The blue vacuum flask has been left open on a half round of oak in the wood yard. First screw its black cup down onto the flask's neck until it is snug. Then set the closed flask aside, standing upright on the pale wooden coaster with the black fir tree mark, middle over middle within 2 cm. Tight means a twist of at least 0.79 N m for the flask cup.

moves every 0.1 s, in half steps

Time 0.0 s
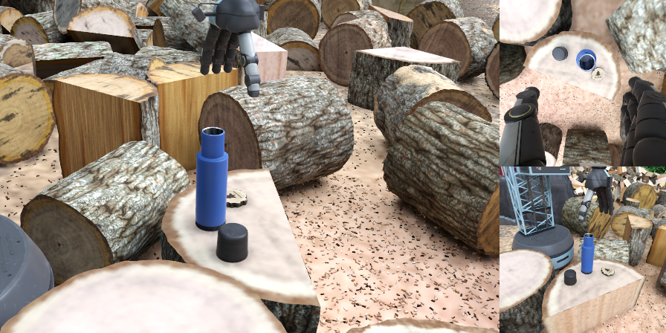C525 R495582540500600500453500588152t500408676i530590678m500590678r470590678e425424519

hold
R504500486500496500500t500503500i500497500m500497500r500497500
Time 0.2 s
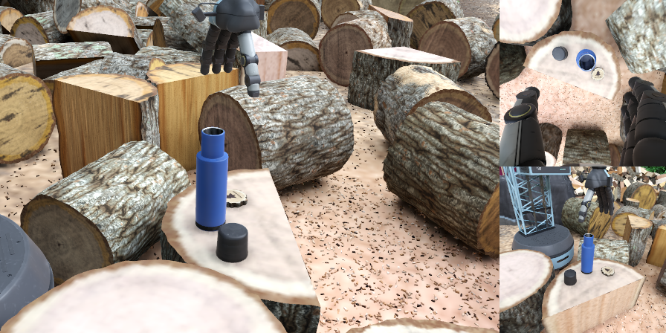C525 R495582540500600500452500588152t500408676i530590678m500590678r470590678e425424519

R507500464500490500500t500507500i500493500m500493500r500493500
R512504437500482500500t500510500i500490500m500490500r500490500
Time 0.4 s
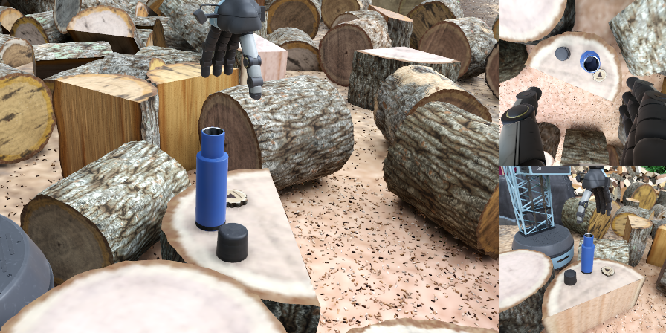C525 R496583535500600500448500586148t500413677i530584679m500584679r470584679e425424517

R519510420500474500500t500510499i500490499m500490499r500490499
R519520413500466500500t500509499i500491499m500491499r500491499
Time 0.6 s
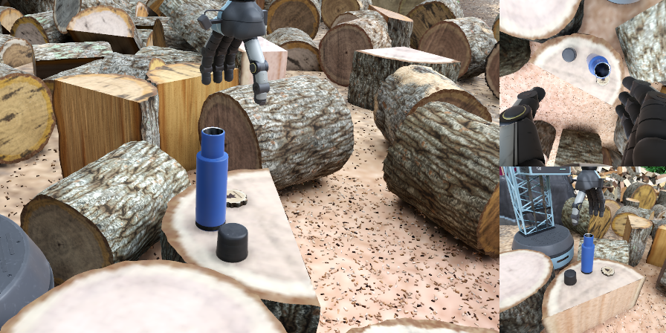C525 R498584526500600500439500580134t500420676i530577678m500577678r470577678e428424511

R519526413500464500500t500507500i500496500m500496500r500496500
R515536422500462500500t500499500i500497500m500497500r500497500
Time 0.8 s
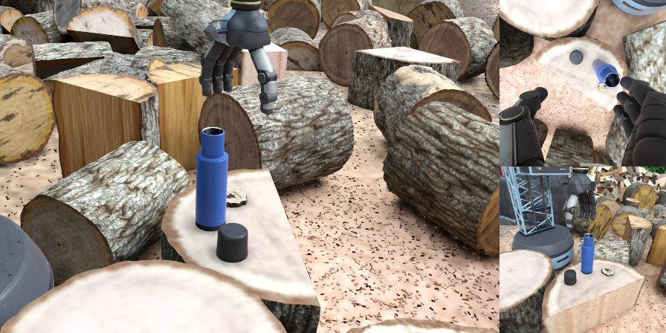C525 R500587517500600500429500570128t500423676i530575678m500575678r470575678e431426503

R513544430500462500500t500499500
R510554441500462500500t500502499
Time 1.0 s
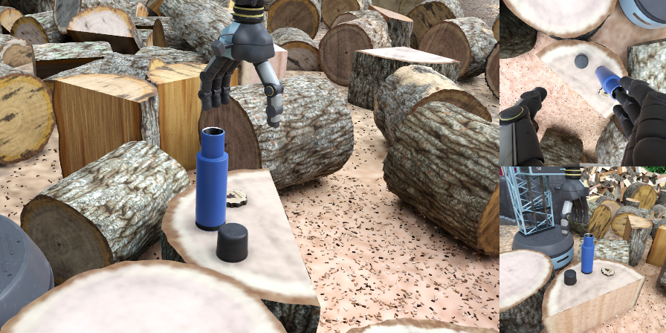C525 R502592510500600500420500559128t500421676i530573678m500573678r470573678e434429497

R506562450500462500500t500502500i500498500m500498500r500498500e533542460
R503570461500462500500t500508501i500496501m500496501r500496501e534546471
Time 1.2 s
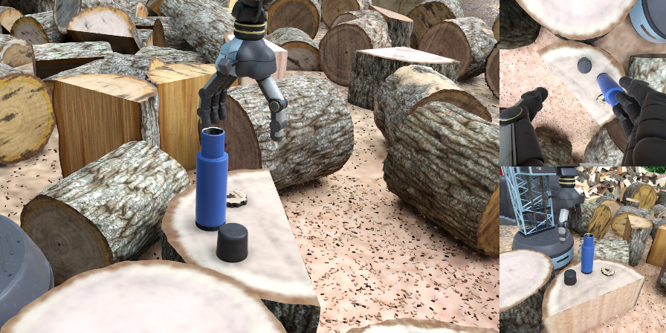C525 R502599505499600500412499547126t500424676i530572678m500572678r470572678e438433492

R500574472502464499500t500501500i500499500m500499500r500499500e533550486
R501578481501464497500i500501500m500501500r500501500e534554494
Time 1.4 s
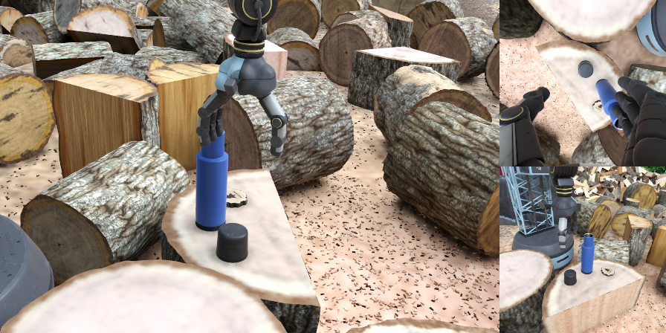C525 R502607502499600501406499535122t500426676i530571678m500571678r470571678e441439490

R497584490499462498500e533560502
R493590500500462500500e535566505
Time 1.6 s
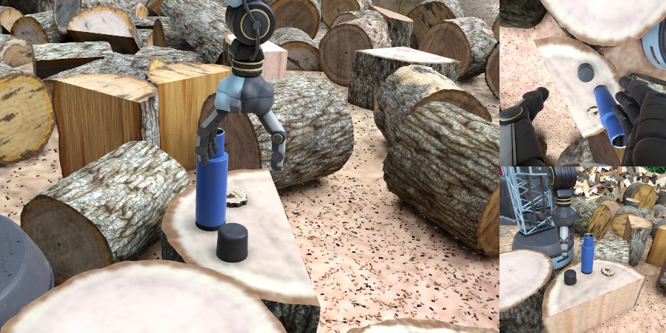C525 R502616502500600500402500521124t500425676i530572678m500572678r470572678e445445490

R491596508500462500500i500501500m500501500r500501500e535572505
R491594512499468498500e532572500
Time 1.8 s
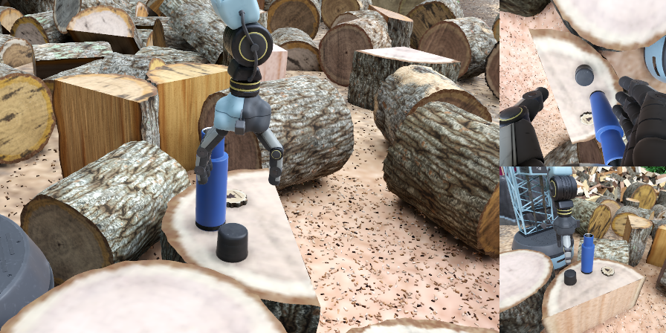C525 R501627503499600500400499508125t500425676i530573678m500573678r470573678e449453490

R488588516499474498500
R491570517501484497500
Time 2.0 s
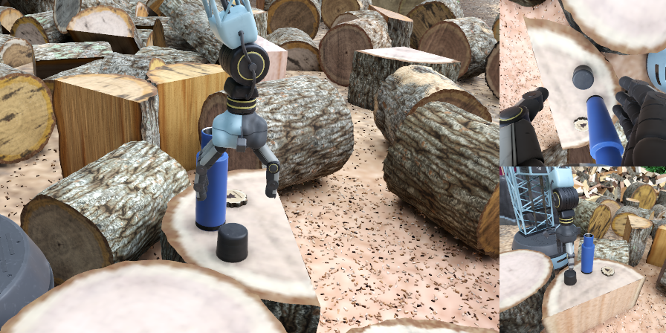C525 R500636504499600500400499499125t500425676i530573678m500573678r470573678e452461490

R492554514e516544500
R494534510e511532496
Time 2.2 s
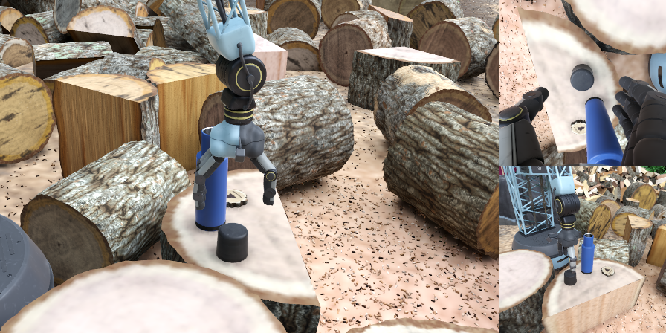C525 R499641505500600500400500498125t500425676i530573678m500573678r470573678e454465491

R497520506500500500500e506518499
R499508505e502508503
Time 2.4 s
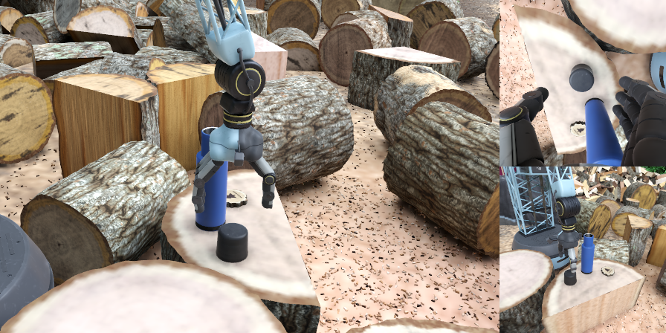C525 R499642506500600500400500498125t500425676i530573678m500573678r470573678e454468490

hold
hold
hold
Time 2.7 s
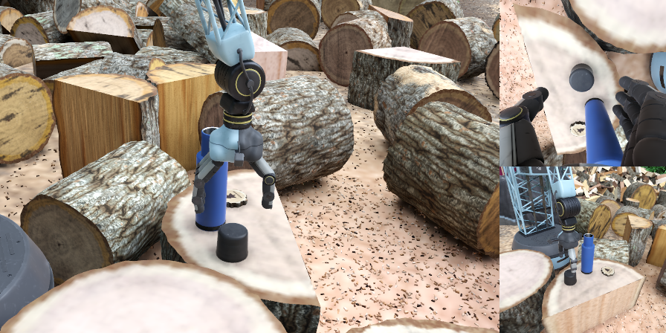C525 R499642506500600500400500498125t500425676i530573678m500573678r470573678e454468491

R500504500t500501500
R500520500t500504500i500497500m500497500r500497500
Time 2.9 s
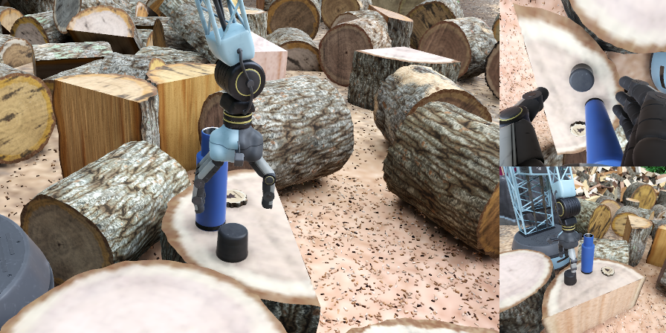C525 R499643506500600500400500498125t500425676i530573678m500573678r470573678e454468491

R500540500t500508500i500493500m500493500r500493500
R500562500t500510500i500490500m500490500r500490500
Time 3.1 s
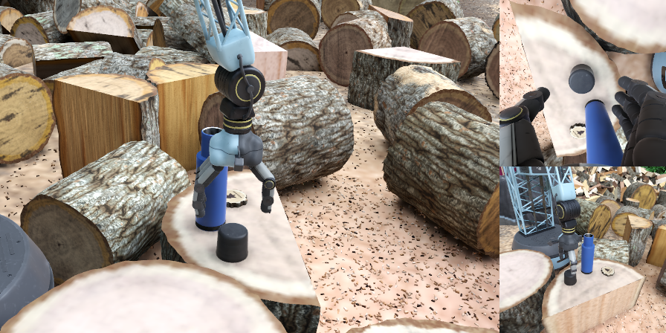C525 R499647506500600500400500498118t500428676i530570678m500570678r470570678e455472491

R500574500t500509500i500489500m500489500r500489500
R500568500t500507500i500489500m500489500r500489500
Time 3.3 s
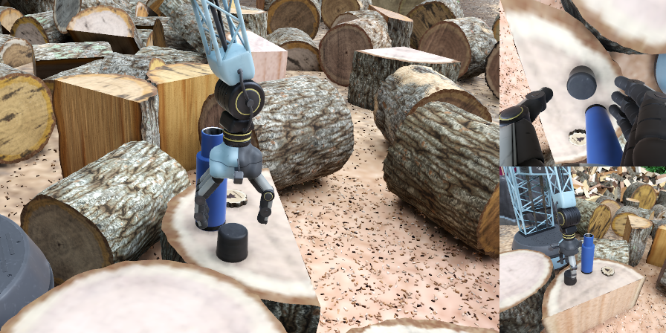C525 R499654506500600500400500498106t500434676i530563678m500563678r470563678e457479491

R502554499t500506500i500489500m500489500r500489500e509550492
R502536499t500506500i500489500m500489500r500489500
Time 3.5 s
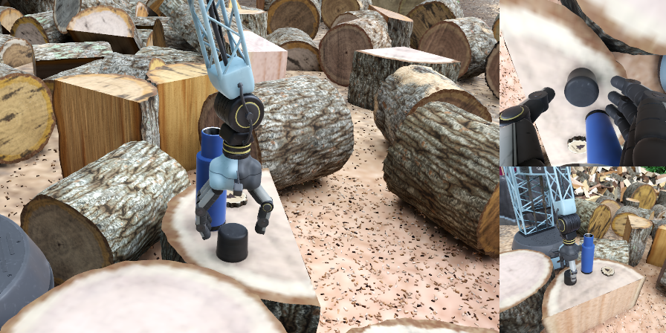C525 R499660506500600500400500498096t500437676i530556678m500556678r470556678e458484491

R499524498t500507500i500489500m500489500r500489500
Rt500509500i500489500m500489500r500489500
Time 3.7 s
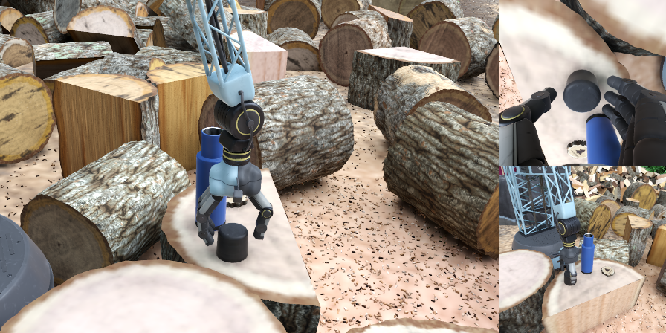C525 R499663506500600500400500498086t500440676i530549678m500549678r470549678e459487490

Rt500509500i500489500m500489500r500489500
Rt500509500i500488500m500488500r500488500
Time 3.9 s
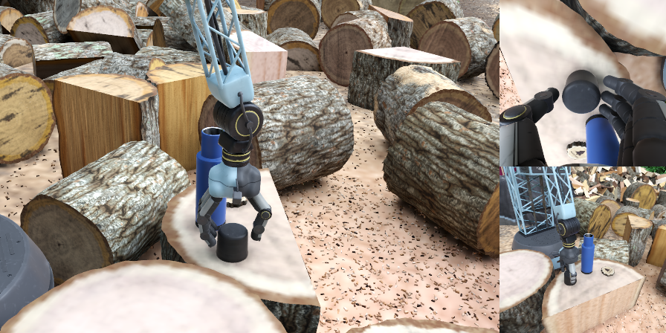C525 R499664506500600500400500498074t500446676i530543678m500543678r470543678e459487490

R501500502t500510500i500488500m500488500r500488500
Rt500499500i500488500m500501500r500488500
